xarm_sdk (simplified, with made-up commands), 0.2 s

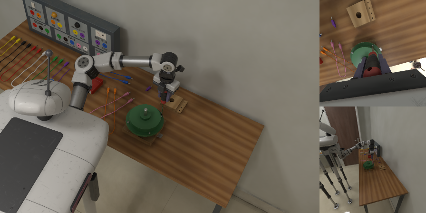R 654 -285 220, 0 0 -100, -28 -96 0, 32. Base. Camera -461 -525 1569, 61 14 -78, 32 -94 8
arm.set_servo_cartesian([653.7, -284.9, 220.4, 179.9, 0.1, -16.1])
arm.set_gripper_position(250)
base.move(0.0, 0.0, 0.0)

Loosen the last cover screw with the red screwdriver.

arm.set_servo_cartesian([653.7, -284.9, 219.4, 179.9, 0.1, -46.6])
arm.set_gripper_position(1)
base.move(-0.1, 0.0, 0.0)
